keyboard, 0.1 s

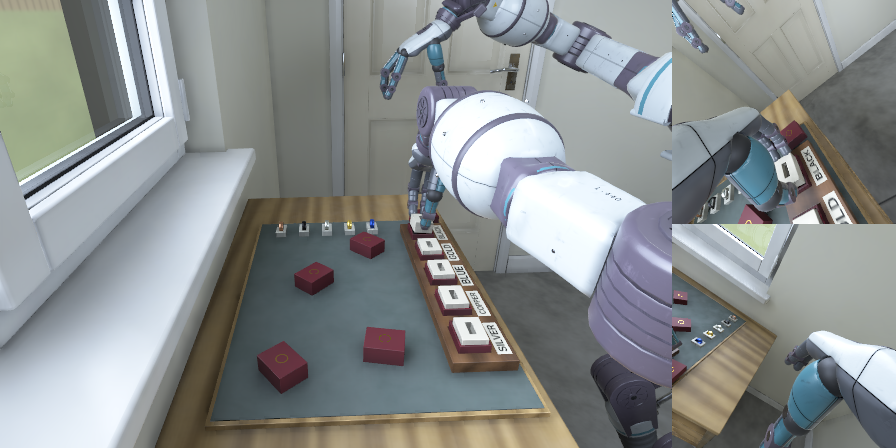R 200 187 1143, 0 100 0, -100 0 -5, 119, tips 21 -14 152, 30 130 154, 6 130 155. L 172 379 814, -10 99 -7, 4 -6 -100, 43, tips 21 -26 153, 34 -90 155, 9 -90 154. Base. Camera 452, -1 44 90, 100 1 0

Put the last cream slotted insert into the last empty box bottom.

L> a1 f2 s1 i1 l1 x15
